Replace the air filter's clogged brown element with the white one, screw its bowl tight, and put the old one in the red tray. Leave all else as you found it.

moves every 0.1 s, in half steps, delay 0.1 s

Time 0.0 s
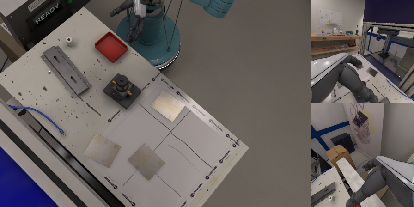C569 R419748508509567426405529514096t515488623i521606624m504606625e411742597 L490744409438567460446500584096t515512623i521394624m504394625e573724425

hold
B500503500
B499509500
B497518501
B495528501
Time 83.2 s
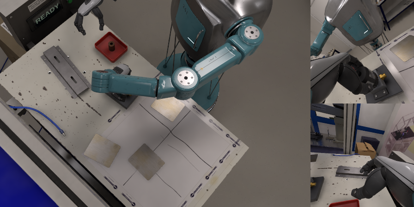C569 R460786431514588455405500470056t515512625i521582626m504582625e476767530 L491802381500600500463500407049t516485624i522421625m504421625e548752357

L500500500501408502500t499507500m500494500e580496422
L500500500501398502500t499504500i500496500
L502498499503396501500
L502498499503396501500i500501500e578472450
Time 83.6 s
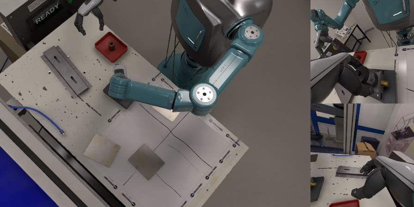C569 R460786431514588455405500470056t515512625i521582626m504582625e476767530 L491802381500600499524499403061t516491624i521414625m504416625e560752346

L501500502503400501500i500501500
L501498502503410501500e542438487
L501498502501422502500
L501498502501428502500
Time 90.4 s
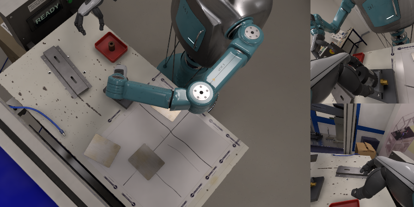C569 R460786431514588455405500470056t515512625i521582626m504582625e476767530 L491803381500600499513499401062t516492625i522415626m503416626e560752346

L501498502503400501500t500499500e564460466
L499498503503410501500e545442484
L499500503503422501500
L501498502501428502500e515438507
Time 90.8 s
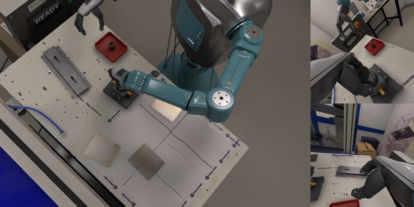C569 R460786431514588455405500470056t515512625i521582626m504582625e475768530 L491803381501600499576499435060t515491625i521416626m504416626e573743338

L502500499501430502500e503456509
L500500500500430500500e495478508
L498502501502428499500
L498498501501416502500
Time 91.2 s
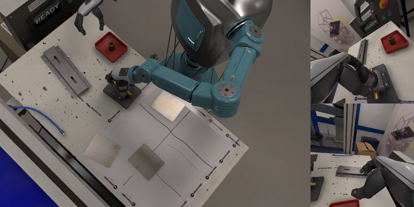C569 R460786431514588455405500470056t515512625i521582626m504582625e475767530 L491803381501600499598499481060t515491625i521416626m504416626e574734340

L498498501500406500500
L496498501500400500500e437484544
L498500501500396500500
L499500498498394501500
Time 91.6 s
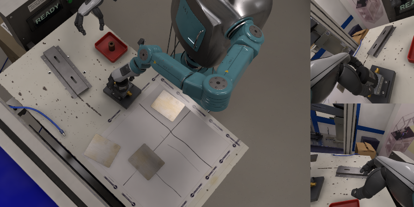C569 R460786431514588455405500470056t515512625i521582626m504582625e475767530 L491802381501600500589499545060t515491625i521416626m504416626e565732346

L500500500498394501500e425502568
L500500500499394498500
L501502502499396498500
L501502502499414498500e453516553
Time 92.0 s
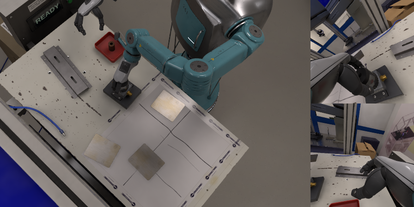C569 R460786431514588455405500470056t515512625i521582626m504582625e476767530 L490802381499600500532500595060t515491625i521416626m504416626e551732358

L501500502499436498500
L502500499500464500500
L502502499500486500500
L500500500
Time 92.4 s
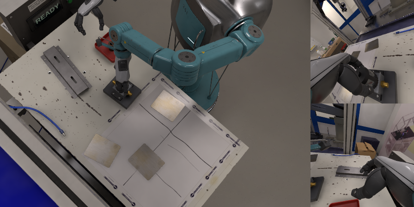C569 R460786431514588455405500470056t515512625i521582626m504582625e476767530 L491802381500600500483500599060t515491625i521416626m504416626e544735366

hold
hold
hold
Lt500496500i500504500m500505500
hold
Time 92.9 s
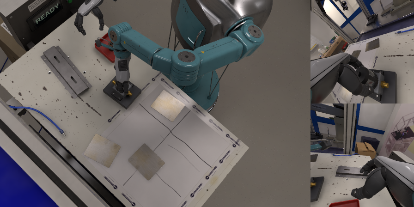C569 R460786431514588455405500470056t515512625i521582626m504582625e476767530 L491802381500600500482500598060t515491625i521416626m504416626e543735367

Lt500496500i500505500m500505500
Lt500496500i500505500m500506500
Lt500496500i500505500m500506500
Lt500496500i500506500m500506500
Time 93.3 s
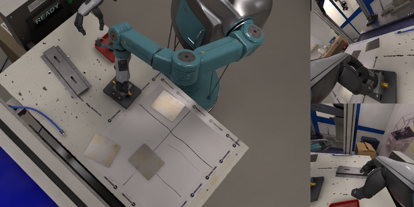C569 R460786431514588455405500470056t515512625i521582626m504582625e476767530 L491802381500600500482500598050t516487625i521421626m504422626e543735367

Li500503499m500502499
Lt500485498i500510498m500505498
Lt502473494i499516496m500509497
Lt502468492i499520496m500511497
L500500500500510500500t502468491i499521495m500513497
L500500500500532500500i499522495
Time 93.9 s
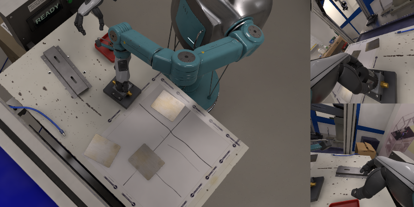C569 R460786431514588455405500470056t515512625i521582626m504582625e476767530 L491802381500600500483500599044t516483624i521425625m504425625e543735367

L500500500500556500500
L500500500500580500500
L500500500500596500500e552482445
L502500499500600500500
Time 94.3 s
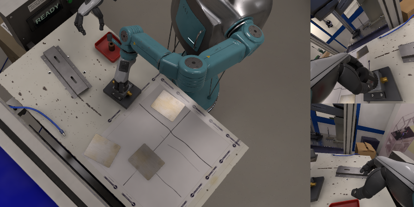C569 R460786431514588455405500470056t515512625i521582626m504582625e476767530 L490802381500600500530500595043t516484624i521425625m504425625e549733361

L502500499502600499500e570492436
L502500499502602499500
L502500499500602500500
L502502499500602500500e565512455
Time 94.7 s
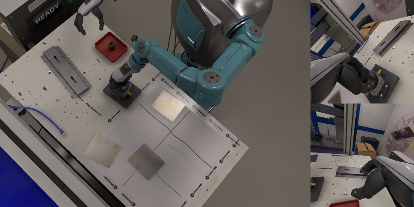C569 R460786431514588455405500470056t515512625i521582626m504582625e476767530 L491802382500600499591500541043t517484624i521425625m504426626e566733345

L502500499502596499500
L502502499502584499500t500468491e537502480
L501502497502574499500
L501500497502572499500
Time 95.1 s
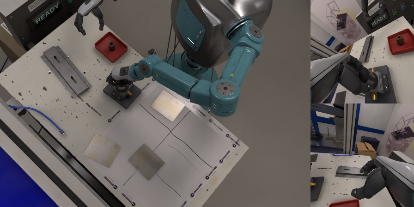C569 R460786431514588455405500470056t515512625i521582626m504582625e475767530 L491802382500600499599500484043t516483624i521425625m503425626e573733341

L501500497502570499500e503550486
L501500496502570499500
L501502496499576498500
L499502496499584498500
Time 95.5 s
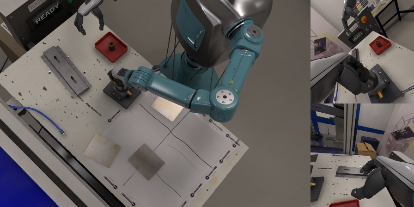C569 R460786431514588455405500470056t515512625i521582626m504582625e476767530 L491802382499600500577500437043t516483624i521425625m504425626e575742338

L499502496501592497500
L499502496501598497500e430530541
L499502496501596497500t499469492
L499500496499584498500
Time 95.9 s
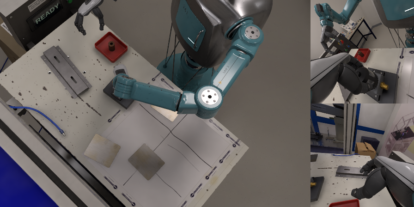C569 R460786431514588455405500470056t515512625i521582626m504582625e475767530 L491802381499600500520500402043t516483624i521425625m504425626e564751343

L499500498499570498500
L499502498499560498500
L499502498499550498500
L499500498499540498500t495469491e466494540
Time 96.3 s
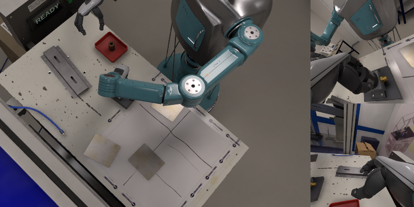C569 R460786431514588455405500470056t515512625i521582626m504582625e475767530 L491802381499600501471500404043t519483624i521425626m503426626e551753353

L499500498499532498500
L501502497499526498500
L502502499499520498500t490469491i501523494m502512496
hold
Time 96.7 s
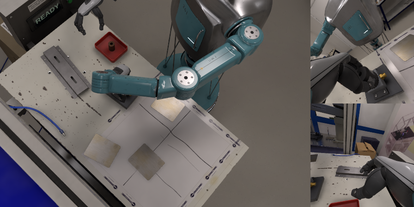C569 R460786431514588455405500470056t515512625i521582626m504582625e475767530 L491802381500600501452500413042t523483624i519424626m502427625e545753361

Lt487469491
L503500497
Lt485469491
hold
Lt495485497i501512498m501506498
Lt501500500i500501500m500501500
Lt500501500i500499500m500499500
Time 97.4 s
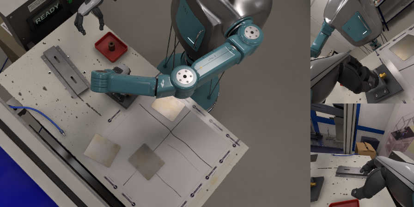C569 R460786431514588455405500470056t515512625i521582626m504582625e475767530 L491802381500600501451500413043t523483624i519423626m502427625e545753361

Lt499502500i500499500m500498500
Lt499502500i500499500m500498500
Lt499503500i500498500m500498500
L502490499500496500500t497507500i501492500m501491500
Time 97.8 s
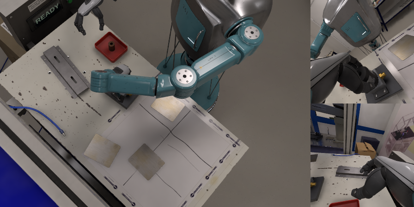C569 R460786431514588455405500470056t515512625i521582626m504582625e475767530 L491803381500600500450500414048t523485624i519420626m502424626e545753361

L502468499500488500500t495511500i502486499m501485499
L504444501500480500500t494512500m502483499
L510426503501472502500t495508500i501494500m502491500e536460465
L523430504501464508500
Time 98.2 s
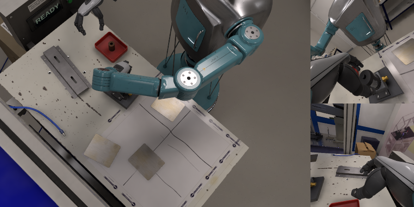C569 R460786431514588455405500470056t515512625i521582626m504582625e475767530 L491794381499600500459500409074t518497624i521407625m503408625e547750358

L541448508504460516500t498501500
L555466510506458521500i500501500m500501500
L566470512505452526500
L574470516507448530500e643492431
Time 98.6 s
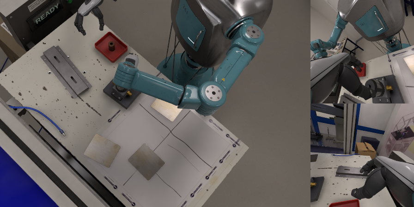C569 R460786431514588455405500470056t515512625i521582626m504582625e476767530 L500784383486599499488498401076t516499624i521408625m504407625e564744344

L577472519507448530500e641492449
L575476518508452527500e629492468
L559480515506462523500e605498483
L545484511504470518500
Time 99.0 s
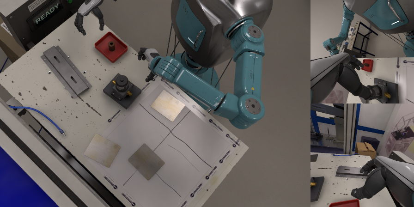C569 R460786431514588455405500470056t515512625i521582626m504582625e476767530 L515778386467594494525503403076t516499624i521408625m504407625e593742332

L525492506503482509500
L510496503
hold
hold
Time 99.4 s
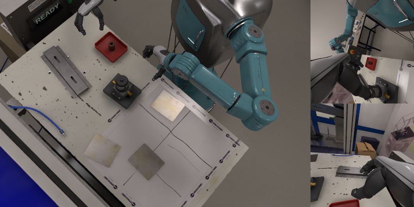C569 R460786431514588455405500470056t515512625i521582626m504582625e475767530 L519776387462592492535506407076t516499624i521408625m504407625e604742331

hold
hold
hold
hold
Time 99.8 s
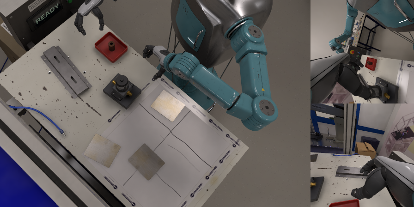C569 R460786431514588455405500470056t515512625i521582626m504582625e475767530 L519776387462592492535506407076t516499624i521408625m504407625e604742331

hold
hold
hold
hold
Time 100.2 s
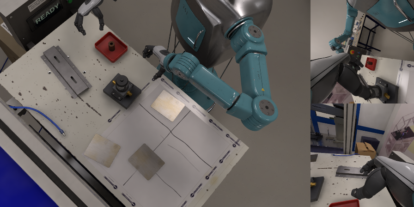C569 R460786431514588455405500470056t515512625i521582626m504582625e475767530 L519776387462592492535506407076t516499624i521408625m504407625e604742331

done
